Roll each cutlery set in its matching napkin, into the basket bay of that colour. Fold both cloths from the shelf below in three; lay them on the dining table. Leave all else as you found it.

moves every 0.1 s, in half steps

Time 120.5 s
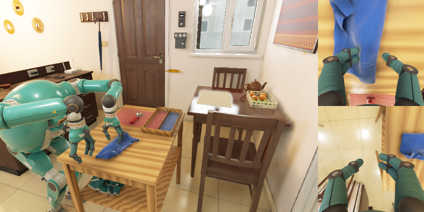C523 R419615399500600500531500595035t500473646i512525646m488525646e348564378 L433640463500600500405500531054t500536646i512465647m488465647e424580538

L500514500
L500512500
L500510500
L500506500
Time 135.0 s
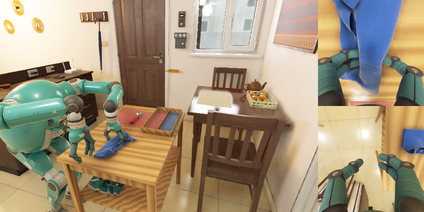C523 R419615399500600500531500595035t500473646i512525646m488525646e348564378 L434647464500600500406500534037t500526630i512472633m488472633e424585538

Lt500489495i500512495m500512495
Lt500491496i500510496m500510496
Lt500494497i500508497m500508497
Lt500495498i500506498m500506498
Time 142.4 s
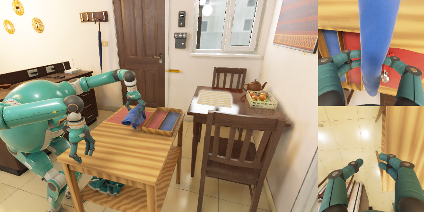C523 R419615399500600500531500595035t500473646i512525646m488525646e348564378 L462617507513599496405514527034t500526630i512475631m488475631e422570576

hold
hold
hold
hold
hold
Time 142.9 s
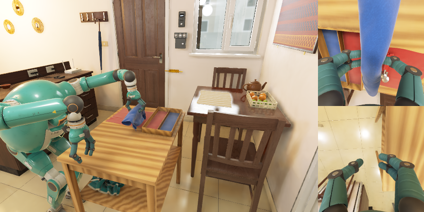C523 R419615399500600500531500595035t500473646i512525646m488525646e348564378 L462617507513599496405514527034t500526630i512475631m488475631e422570576

B501502500
B502503500
B503505500
B504506500
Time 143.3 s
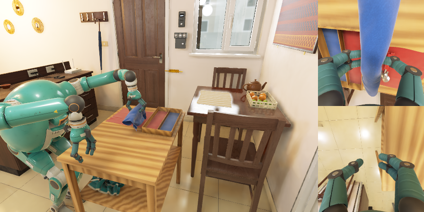C523 R420615400500600500531500595035t500473646i512525646m488525646e349564379 L463617508513599496405514527034t500526630i512475631m488475631e423570577

B504506500
B504507500
B505508499
B506508499
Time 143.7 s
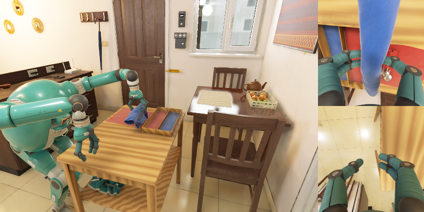C523 R423615402500600500531500595035t500473646i512525646m488525646e352564381 L466617510513599496405514527034t500526630i512475631m488475631e426570579

B506508500
B505509500
B505508500
B505508500
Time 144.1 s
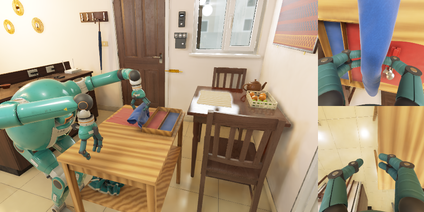C523 R427615405500600500531500595035t500473646i512525646m488525646e355564384 L469617513513599496405514527034t500526630i512475631m488475631e430570582

B504507500
B504506499
B503505500
B503504500
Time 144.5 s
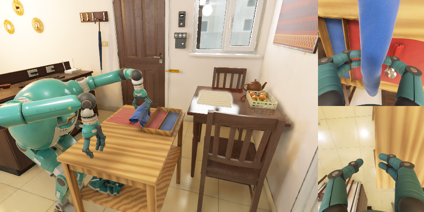C523 R429615407500600500531500595035t500473646i512525646m488525646e357564386 L472617515513599496405514527034t500526630i512475631m488475631e432570584

B502503500
hold
hold
B501501500
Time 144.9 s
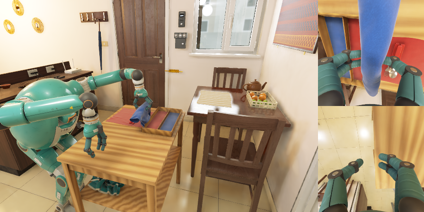C523 R430615408500600500531500595035t500473646i512525646m488525646e358564387 L473617516513599496405514527034t500526630i512475631m488475631e433570584

B502503500
B502504500
B503505500
B504506500
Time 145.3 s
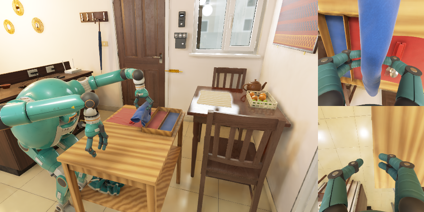C523 R431615409500600500531500595035t500473646i512525646m488525646e360564388 L474617517513599496405514527034t500526630i512475631m488475631e434570586

B504507499
B505507499
B505508500
B505509500
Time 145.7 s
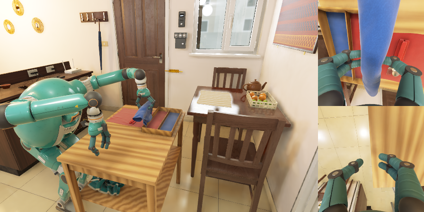C523 R434615411500600500531500595035t500473646i512525646m488525646e362564390 L477617519513599496405514528034t500526630i512475631m488475631e437570588

B505509500
B506508500
B506508500
B505508499
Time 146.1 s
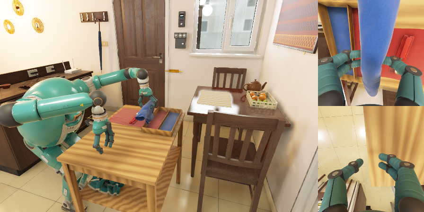C523 R437615414500600500531500595035t500473646i512525646m488525646e366564393 L481617522513599496405514528034t500526630i512475631m488475631e441570591

B504507499
B503506500
B503505500
B503504500
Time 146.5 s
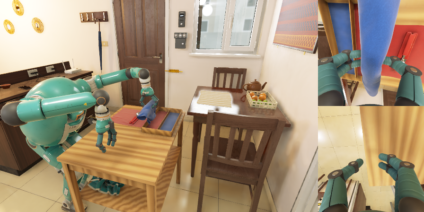C523 R440615416500600500531500595035t500473646i512525646m488525646e368564395 L483617524513599496405514528034t500526630i512475631m488475631e443570593

hold
B501501500
hold
B501501500
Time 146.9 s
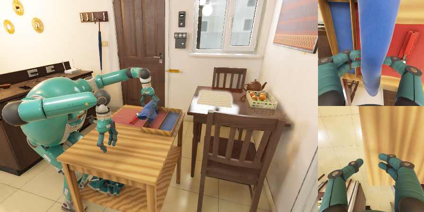C523 R440615417500600500531500595035t500473646i512525646m488525646e369564396 L484617524513599496405514528034t500526630i512475631m488475631e444570593

B501503500
B502504500
B503505500
B504506500
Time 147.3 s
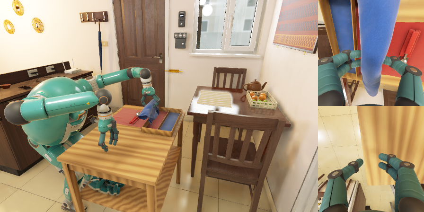C523 R442615418500600500531500595035t500473646i512525646m488525646e370564397 L485617525513599496405514528034t500526630i512475631m488475631e445570595

B505507500
B505508500
B505508499
B505508499
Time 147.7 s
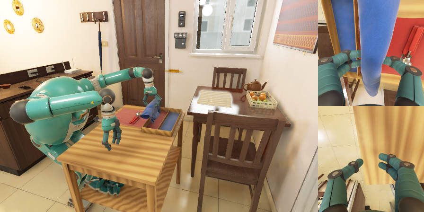C523 R445615420500600500532500595035t500473646i512525646m488525646e373564399 L488617528513599496405514528034t500526630i512475631m488475631e449570597

B505509500
B506509500
B506508500
B505507500
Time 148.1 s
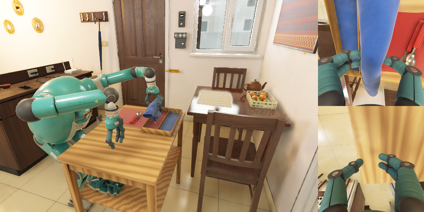C523 R448615423500600500532500595035t500473646i512525646m488525646e377564402 L491617530513599496405514528034t500526630i512475631m488475631e452570600

B504506500
B503506500
B503505500
B502503500
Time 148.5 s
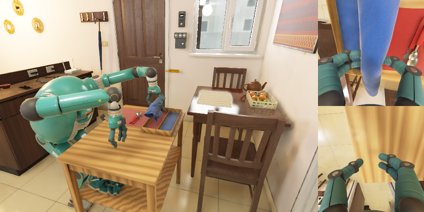C523 R450615425500600500532500595035t500473646i512525646m488525646e379564404 L494617533513599496405514528034t500526630i512475631m488475631e455570602

B501502500
hold
B501501499
B502502500
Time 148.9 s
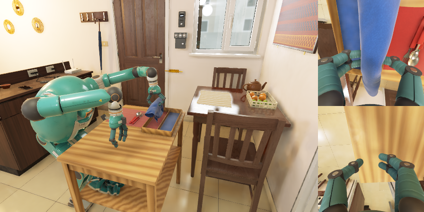C523 R451615425500600500532500595035t500473646i512525646m488525646e379564405 L494617533513599496405514528034t500526630i512475631m488475631e455570602

hold
hold
hold
hold
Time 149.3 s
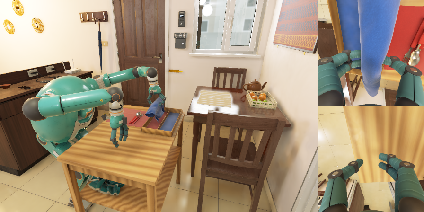C523 R451615426500600500532500595035t500473646i512525646m488525646e380564405 L495617533513599496405514528034t500526630i512475631m488475631e456570602

hold
hold
hold
hold
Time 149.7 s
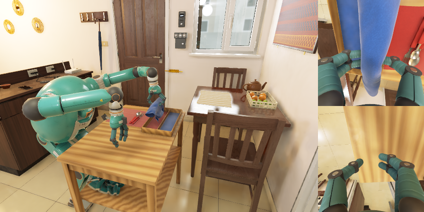C523 R452615426500600500532500595035t500473646i512525646m488525646e380564405 L495617533513599496405514528034t500526630i512475631m488475631e456570602

hold
hold
hold
hold
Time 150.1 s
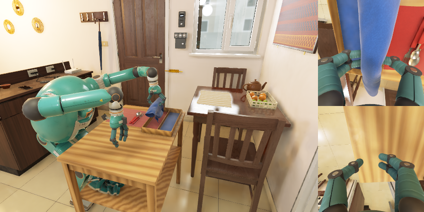C523 R452615426500600500532500595035t500473646i512525646m488525646e380564405 L495617533513599496405514528034t500526630i512475631m488475631e456570602

hold
hold
hold
hold
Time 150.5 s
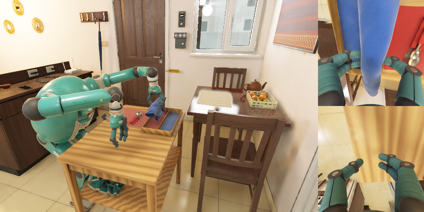C523 R452615426500600500532500595035t500473646i512525646m488525646e380564405 L495617533513599496405514528034t500526630i512475631m488475631e456570602

hold
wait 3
L500502500
L500508500
L502516502
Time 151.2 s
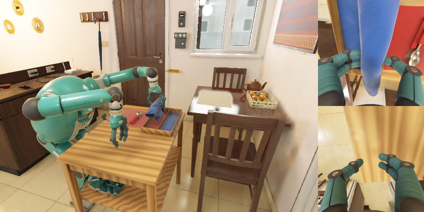C523 R452615426500600500532500595035t500473646i512525646m488525646e380564405 L495618533513599496405514528034t500526630i512475631m488475631e456571602

L504522502
L506528500
L510530499
L514530499
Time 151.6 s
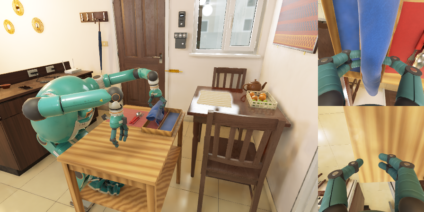C523 R452615426500600500532500595035t500473646i512525646m488525646e380564405 L496623533513599496405514528034t500526630i512475631m488475631e456573603

L518528497
L522522494
L528518494
L529514492
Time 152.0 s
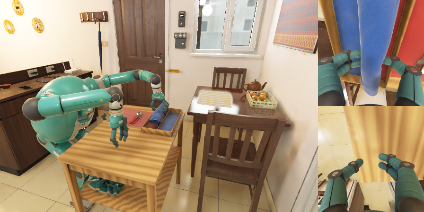C523 R452615426500600500532500595035t500473646i512525646m488525646e380564405 L501629532513599496405514528034t500526630i512475631m488475631e457576600

L531512492
L531508490
L531506490
L531504490
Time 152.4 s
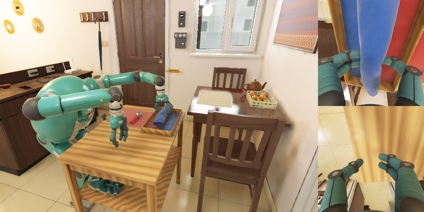C523 R452615426500600500532500595035t500473646i512525646m488525646e380564405 L508631530513599496405514528034t500526630i512475631m488475631e458578594

L531502492
L533502491
L531504490
L525510490
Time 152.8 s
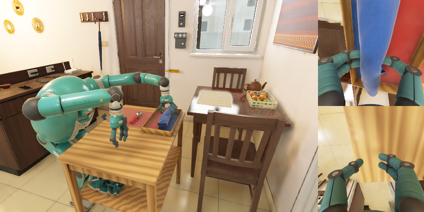C523 R452615426500600500532500595035t500473646i512525646m488525646e380564405 L515632528513599496405513528034t500526630i512475631m488475631e459579587

L520512494
L514512497
L508508497
hold
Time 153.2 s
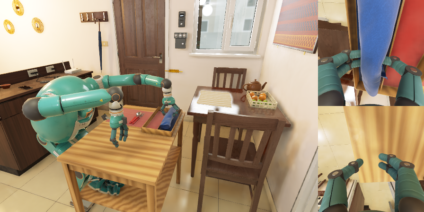C523 R452615426500600500532500595035t500473646i512525646m488525646e380564405 L519635527513599496405514528034t500526630i512475631m488475631e459580584

hold
hold
L500500500
L500502500
L500504498
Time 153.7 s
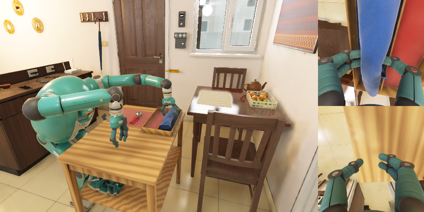C523 R452615426500600500532500595035t500473646i512525646m488525646e380564405 L519635527513599496405514528034t500526630i512475631m488475631e459581584

L502508498
L502510498500500502500
L500510498
L500508498
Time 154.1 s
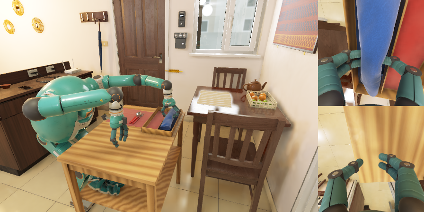C523 R452615426500600500532500595035t500473646i512525646m488525646e380564405 L519638527512599496405513528034t500526630i512475631m488475631e459582583

L502506500500500500500
L502504500
hold
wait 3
L500500500t500493499i500505500m500505500
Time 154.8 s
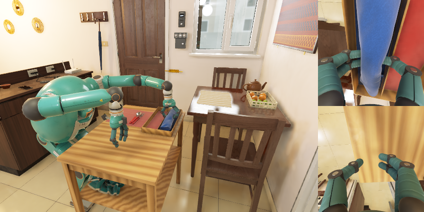C523 R452615426500600500532500595035t500473646i512525646m488525646e380564405 L519638527512599496405512528034t500526630i512475631m488475631e459582582

Lt500501506i500497506m500497506
Lt500511510i500491508m500491508
L500498500t500515509i500486509m500486509
Li500487506m500487506
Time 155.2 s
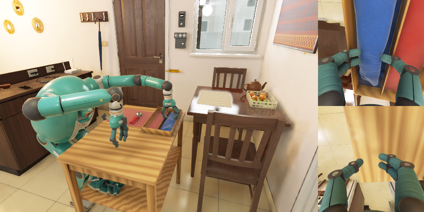C523 R452615426500600500532500595035t500473646i512525646m488525646e380564405 L519638527512599496405513528049t500533639i512467639m488468639e459582582

Lt500509503m500491504
Lt500509501i500494502
Lt500511500m500495501
Lt500506497i500494501m500494501
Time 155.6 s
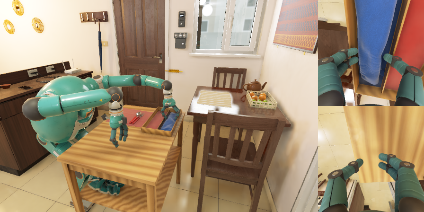C523 R451615426500600500532500595035t500473646i512525646m488525646e380564405 L519638527512599496405513528059t500539641i512463642m488463642e459582582

Lt500504496i500493501m500493501
L500504500i500492501
Lt500503499m500492501
L502500500t500503501i500492501
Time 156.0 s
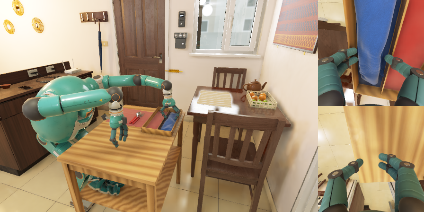C523 R451615426500600500532500595035t500473646i512525646m488525646e380564405 L519638527512599496405513528062t500539637i512461643m488461643e459582583

L502498500t500504502m500493500
L502498500t500504503
L500498500
L500496500t500503503m500495500
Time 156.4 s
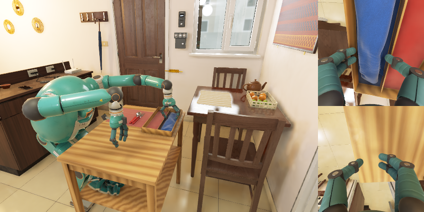C523 R451615426500600500532500595035t500473646i512525646m488525646e380564405 L519637527512599496405513528066t500540639i512458643m488457643e459581582

hold
L500498500m500498500
L500496500t500501501i500498500m500501500
L500496500i500499500m500502500
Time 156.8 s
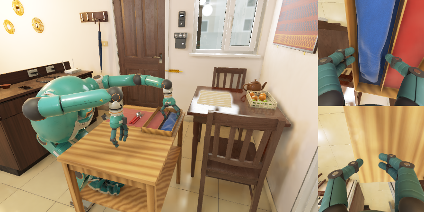C523 R452615426500600500532500595035t500473646i512525646m488525646e380564405 L519636527512599496405513528070t500542641i512455643m488455643e459581582

L500496500i500502500m500504500
L500496500i500504499
hold
hold
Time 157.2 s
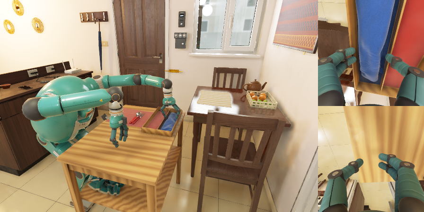C523 R452615426500600500532500595035t500473646i512525646m488525646e380564405 L519635527512599496405513528068t500542641i512458643m488458643e459581582

Rt500499500i500501500m500501500 L500498500m500501500
R502500504t500497500i500503500m500503500 L498490500500498502500i500501500
R505500508 L496478500500494502500
R507502515 L492462499500488504500
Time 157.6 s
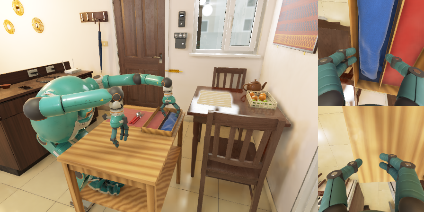C523 R452615427500600500532500595039t500471646i512527646m488527647e381564405 L518633527511599496404512526067t500543641i512458642m488459643e459579582

R510502521 L486450499500484504500
R512502527 L480458498500476506500
R516502531 L478472496498470506500
R517502533 L475480494498468506500
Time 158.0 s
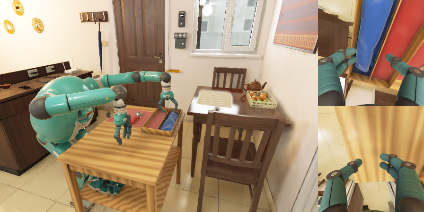C523 R455616433500600500532500595041t500470646i512528646m488528647e384564408 L514623526507600498400508505067t500542641i512459642m488459643e459575581

R517504533 L473482494500468506500
R517502533 L473484492500468506500
R516502531 L473486490498468506500
R516502531 L473490488498466506500
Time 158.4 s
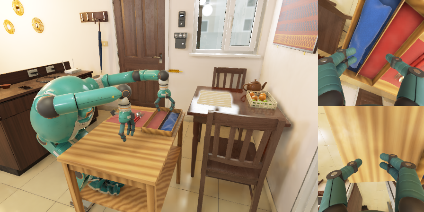C523 R458616440500600500532500595041t500470646i512528646m488528647e389565411 L509620524504600499401504484067t500543641i512459642m488459643e458573581

R516502531e522494518 L473492488500466504500
R515504533 L473492486500468504500
R515504533 L473494486500468504500
R516502531 L473496484500468504500
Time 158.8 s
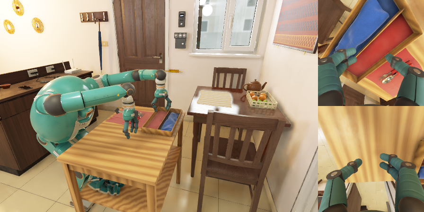C523 R462617448500600500532500595041t500470646i512528646m488528647e394564415 L502619521501600500410501456067t500543641i512459642m488459643e458572581

R516502531500498500500 L473496484500468502500
R514502531 L473496484500468502500
R515502533 L471498482500468502500
R514502529e511502513 L475498484500470502500e498490498
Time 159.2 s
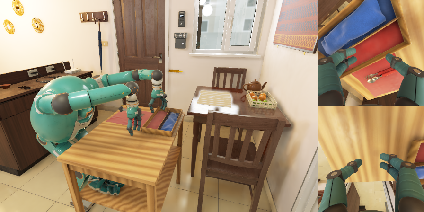C523 R465618455500600500531500595041t500470646i512528646m488528647e399565419 L495618517500600500423500436067t500543641i512459642m488459643e458572581

R512502523e513494517 L479500486500474502500
R509502517e509496513 L485500489498482500500
R507502509 L490502495500490500500
L496498498500496500500
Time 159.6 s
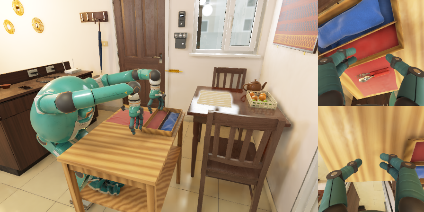C523 R467618458500600500531500595041t500470646i512528646m488528647e402564422 L493618515500600500432500427067t500543641i512459642m488459643e458571580

R500500502
hold
hold
hold
B498503500
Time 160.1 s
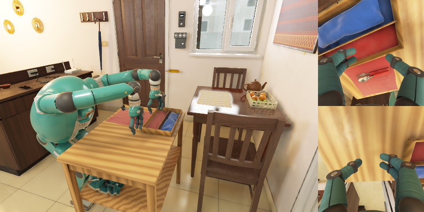C523 R467618458500600500531500595041t500470646i512528646m488528647e402564422 L492618515500600500432500427067t500543641i512459642m488459643e458571580

B496508500
B493514500
B490520500
B487525500
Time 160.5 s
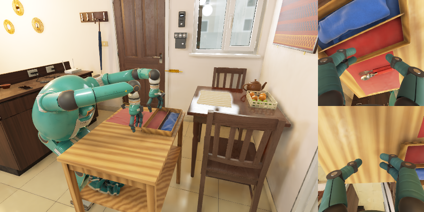C523 R466618466500600500531500595041t500470646i512528646m488528647e401564429 L491618523500600500432500427067t500543641i512459642m488459643e457571587

B485528499
B484531499
B483534500
B482535500
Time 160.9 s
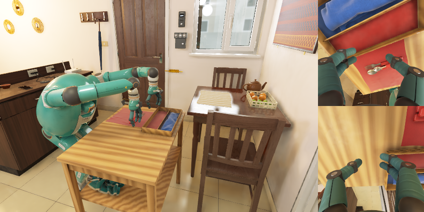C523 R463618481500600500531500595041t500470646i512528646m488528647e398564444 L489618539500600500432500427067t500543641i512459642m488459643e454571602

B482535500
B482533500
B483531500
B485529499
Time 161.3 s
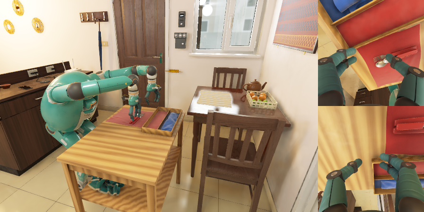C523 R460618498500600500531500595041t500470646i512528646m488528647e395564460 L486618555500600500432500427067t500543641i512459642m488459643e451571618

B488525499
B490521500
B492515500
B495510500
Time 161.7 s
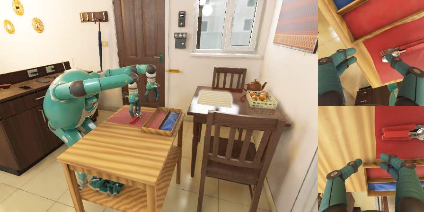C523 R459618507500600500531501595041t500470646i512528646m488528647e393564471 L484618564500600500431500427067t500543641i512459642m488459643e450571629

hold
hold
hold
hold
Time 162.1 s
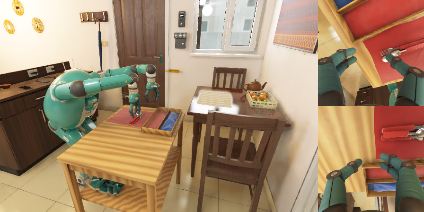C523 R459618507500600500531500595041t500470646i512528646m488528647e393564472 L484618564500600500431500427067t500543641i512459642m488459643e450571630

hold
hold
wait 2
Lt500504502i500496502m500496501
Lt500514505i500486505m500486504
